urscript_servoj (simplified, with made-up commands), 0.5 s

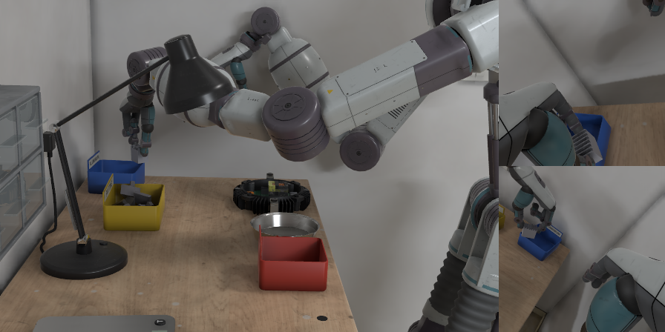R joints 33 11 11 116 16 -107 -9, 645 -321 208, 0 0 -100, 99 10 0, 119, tips 21 -14 152, 30 130 154, 6 130 155. L joints 66 12 -53 67 57 -66 -10, 829 -80 123, -2 -1 -100, -65 76 0, 20, tips 21 -30 153, 23 -85 155, 9 -56 79. Torso joints 569. Base. Camera 396 1662 567, 8 -96 -27, -100 -9 3
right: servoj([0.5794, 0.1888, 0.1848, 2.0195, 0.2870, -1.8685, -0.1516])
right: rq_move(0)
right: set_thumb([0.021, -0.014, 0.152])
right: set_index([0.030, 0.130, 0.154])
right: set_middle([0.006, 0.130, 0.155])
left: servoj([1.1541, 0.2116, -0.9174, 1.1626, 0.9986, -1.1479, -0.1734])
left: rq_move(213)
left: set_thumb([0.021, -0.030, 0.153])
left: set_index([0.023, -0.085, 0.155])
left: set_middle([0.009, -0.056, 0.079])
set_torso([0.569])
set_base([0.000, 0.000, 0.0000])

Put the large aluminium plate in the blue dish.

right: servoj([0.5779, 0.1879, 0.1846, 2.0209, 0.2870, -1.8692, -0.1511])
left: servoj([1.2317, 0.0899, -0.9047, 0.8676, 0.9729, -1.0519, -0.2346])
left: rq_move(246)
left: set_thumb([0.023, -0.050, 0.149])
left: set_index([0.025, -0.065, 0.150])
